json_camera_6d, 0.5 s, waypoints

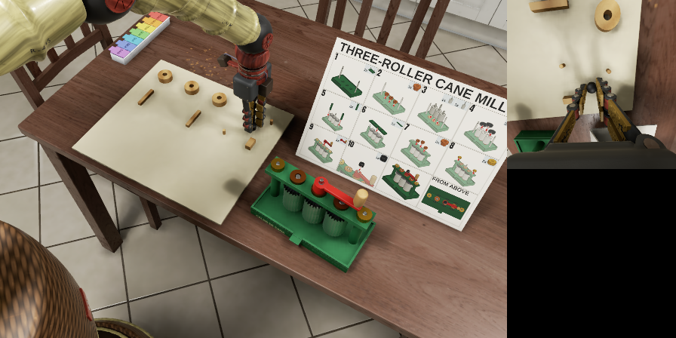R -4 -121 1142, -1 57 82, 54 -69 48, 20. Camera 898, 1 -57 -82
{"arm": {"position": [-0.004, -0.121, 1.142], "rotation": [-0.841, -0.447, 0.304, 0.540, -0.688, 0.485], "gripper": 0.020}}

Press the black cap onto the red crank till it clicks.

{"arm": {"position": [0.062, -0.088, 0.971], "rotation": [-0.837, -0.455, 0.304, 0.547, -0.682, 0.485], "gripper": 0.010}}
